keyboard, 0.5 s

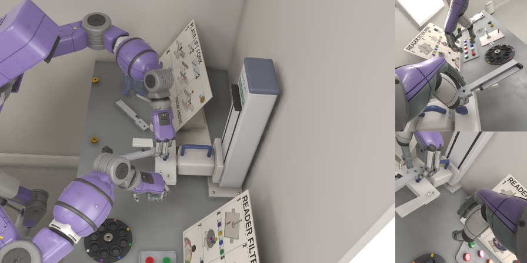R 4 1062 647, 0 100 0, 95 0 31, 40, tips 15 19 124, 24 74 125, 6 74 125, -10 40 66. L 19 1069 825, -3 100 -7, -33 6 94, 22, tips 14 -27 124, 22 -64 125, 6 -63 125, -10 -43 56. Base. Camera 2026, 10 76 65, 99 -14 0

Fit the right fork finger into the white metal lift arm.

R> x1 L> d15 f32 s37 e12 j1 x15
